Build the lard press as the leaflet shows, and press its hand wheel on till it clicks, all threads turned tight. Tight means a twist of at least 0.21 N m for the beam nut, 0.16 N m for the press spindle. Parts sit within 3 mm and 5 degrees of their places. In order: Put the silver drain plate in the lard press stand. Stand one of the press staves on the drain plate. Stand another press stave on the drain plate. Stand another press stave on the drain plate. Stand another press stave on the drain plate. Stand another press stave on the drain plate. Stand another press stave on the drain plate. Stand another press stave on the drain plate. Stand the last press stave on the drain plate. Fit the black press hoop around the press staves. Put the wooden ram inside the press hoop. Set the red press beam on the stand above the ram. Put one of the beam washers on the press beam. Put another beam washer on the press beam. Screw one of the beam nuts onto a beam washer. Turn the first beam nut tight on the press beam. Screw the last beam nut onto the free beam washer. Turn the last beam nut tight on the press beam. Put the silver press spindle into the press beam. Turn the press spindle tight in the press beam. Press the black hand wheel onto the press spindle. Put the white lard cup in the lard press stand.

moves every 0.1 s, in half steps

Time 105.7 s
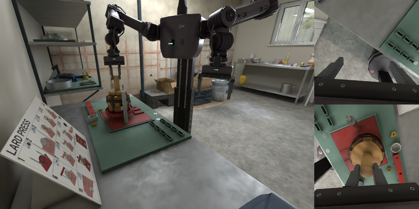C521 R438542466500600500404500471031e426443535 L561548401500600500412500548110e618455442

hold
R498502504
R498506506
R498508506502500500500
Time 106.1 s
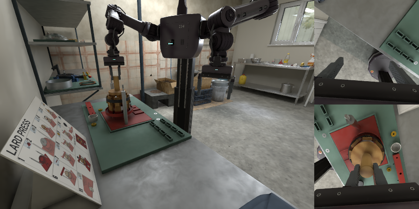C521 R438543466500600500404500471031e426444535 L560548401500600500412500548110e618455442

R500508506
R502512504e498516492
R500516502e494522494
R500510502
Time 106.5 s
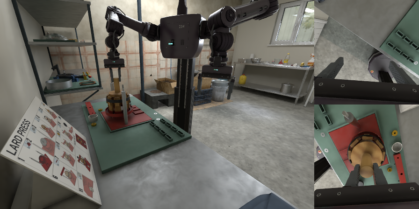C521 R438546467500600501404500471031e425447534 L561548401500600500412500548110e618455442

hold
hold
hold
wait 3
R502498502
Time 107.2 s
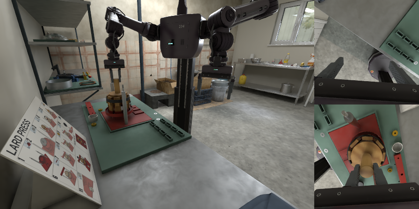C521 R438546467500600501404500471031e425447534 L560548401500600500412500548110e618455442

hold
hold
hold
R500524504
R500550504e491542488
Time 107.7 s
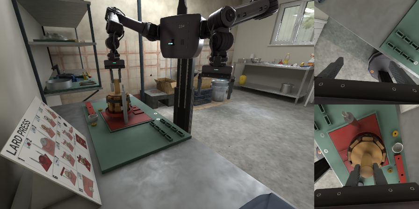C521 R438548467500600500404500471031e425448534 L560548401500600500412500548110e618455442

R500560504e491550486
R498558502e499540480
R500554502e503528480
R502548504
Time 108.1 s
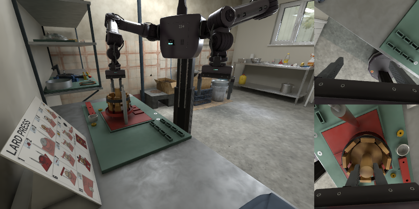C521 R438562466500600501404500472031e424457531 L560548401500600500412500548110e618455442

R502526504
hold
hold
R500498502500500500513
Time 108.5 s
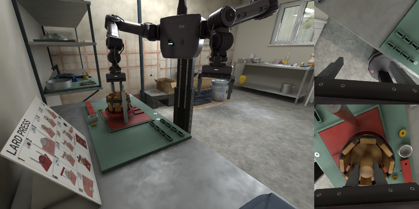C521 R438566467500600501404500471031e424459530 L560548401500600500412500548110e618455442

hold
hold
hold
R500492504498500500506
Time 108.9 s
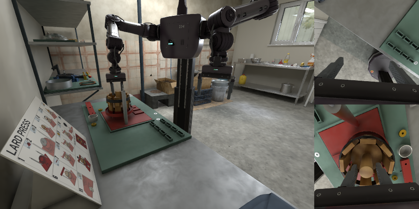C521 R438565467500600501404500471049e424459530 L560548401500600500412500548110e618455442

R498462504
R488432509500498500500
R451436528500494500500
R412458548500490500500
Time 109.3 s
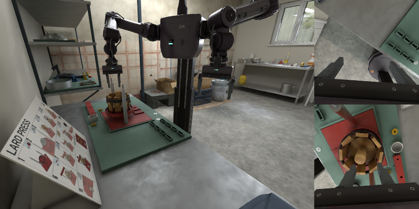C521 R430554470500600500405500468050e422454536 L561548401500600500412500548110e618455442

R391486559500486500500e480508555
R387508559500486500500e482520549
R387526559502486500500e486530537
R392538555500486500500e489536525
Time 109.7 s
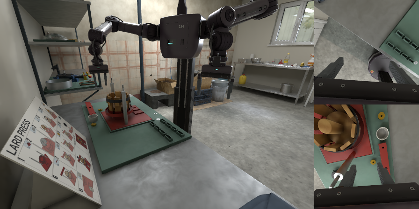C521 R405557482500600500409501458050e418457549 L560548401500600500412500548110e618455442

R398550551500488500500e491544516
R404560550500488502500e494548502
R414574548500490502500e496550492
R422586542498490502500
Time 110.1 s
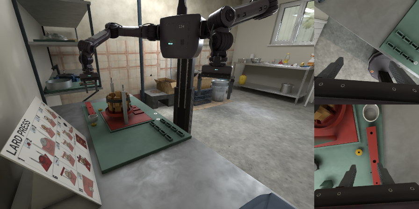C521 R384572493501600500413501451050e416467552 L560548401500600500412500548110e618455442

R437600531498492502500
R455606522500494502500
R477594513
R492574504
